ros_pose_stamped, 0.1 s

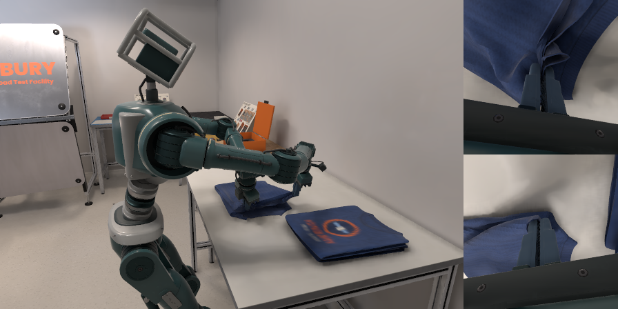R 572 -38 83, 6 30 -95, -7 -95 -31, 2. L 367 3 41, 17 40 -90, 15 -91 -38, 4. Base. Camera -84 -996 581, 35 89 -28, 93 -36 -1
right_pose: {position: {x: 0.5722, y: -0.0378, z: 0.0827}, orientation: {x: -0.987, y: 0.040, z: -0.023, w: 0.155}}
right_gripper: {position: 0.0018}
left_pose: {position: {x: 0.3675, y: 0.0034, z: 0.0414}, orientation: {x: -0.973, y: -0.059, z: -0.099, w: 0.199}}
left_gripper: {position: 0.0037}
base: {forward: 0.0000, left: 0.0000, turn_left: 0.000}

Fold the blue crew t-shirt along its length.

right_pose: {position: {x: 0.5667, y: -0.0373, z: 0.0937}, orientation: {x: -0.986, y: 0.041, z: -0.017, w: 0.161}}
right_gripper: {position: 0.0000}
left_pose: {position: {x: 0.3674, y: 0.0033, z: 0.0414}, orientation: {x: -0.973, y: -0.059, z: -0.099, w: 0.200}}
left_gripper: {position: 0.0000}
base: {forward: 0.0000, left: -0.0001, turn_left: 0.000}
